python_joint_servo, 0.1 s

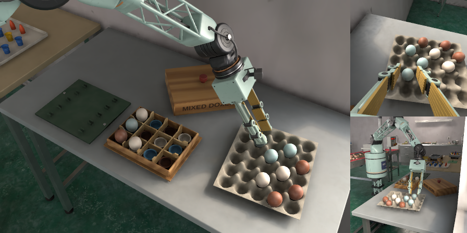R joints 35 67 62 -46 36 -97, 881 -764 69, 6 -56 -83, -99 -11 0, 50. Torso joints 230. Base. Camera 129 -903 876, 59 36 -72, 53 -85 1
arm.servo_j([0.607, 1.173, 1.079, -0.797, 0.628, -1.693])
arm.gripper.move(0.050)
torso.move(0.230)
base.move(0.000, 0.000, 0.000)

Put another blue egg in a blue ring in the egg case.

arm.servo_j([0.607, 1.188, 1.076, -0.809, 0.620, -1.678])
